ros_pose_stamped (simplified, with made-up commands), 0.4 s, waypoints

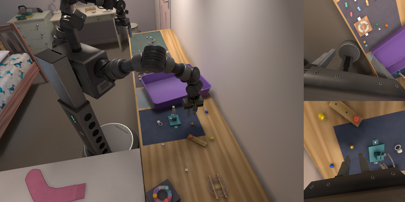R 215 -722 100, 0 1 -100, -72 69 0, 26. L 457 -17 368, 0 0 -100, 0 -100 0, 110. Base. Camera -482 -1016 926, 55 47 -69, 59 -81 -8
right_pose: {position: {x: 0.2154, y: -0.7225, z: 0.1005}, orientation: {x: -0.392, y: 0.920, z: 0.004, w: 0.004}}
right_gripper: {position: 0.0264}
left_pose: {position: {x: 0.4571, y: -0.0173, z: 0.3682}, orientation: {x: -1.000, y: 0.000, z: 0.000, w: 0.000}}
left_gripper: {position: 0.1100}
base: {forward: 0.0000, left: 0.0000, turn_left: 0.000}

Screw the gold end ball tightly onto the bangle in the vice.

right_pose: {position: {x: 0.2165, y: -0.7342, z: 0.0153}, orientation: {x: -0.394, y: 0.919, z: 0.000, w: 0.002}}
left_pose: {position: {x: 0.4568, y: -0.0165, z: 0.3685}, orientation: {x: -1.000, y: 0.000, z: 0.001, w: 0.000}}
base: {forward: -0.0002, left: 0.0000, turn_left: 0.000}
